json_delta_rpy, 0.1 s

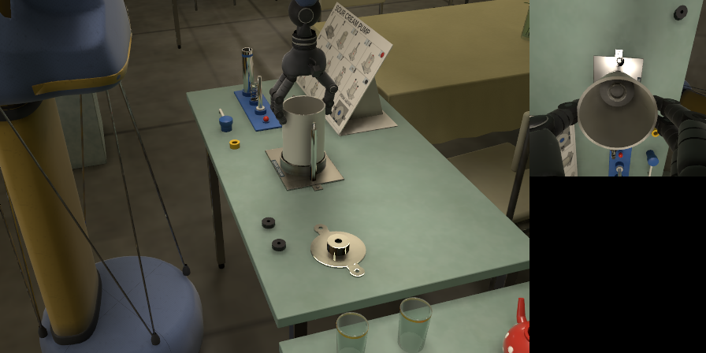R 605 -171 171, 0 0 -100, -99 -13 0, 103, tips 0 -65 177, 15 60 178, -15 61 178. Base. Camera 336 -1520 876, 10 83 -55, 99 -14 -3

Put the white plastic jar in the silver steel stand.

{"arm": {"position": {"x": -0.4, "y": -0.4, "z": -2.0}, "grip": 0.58}}
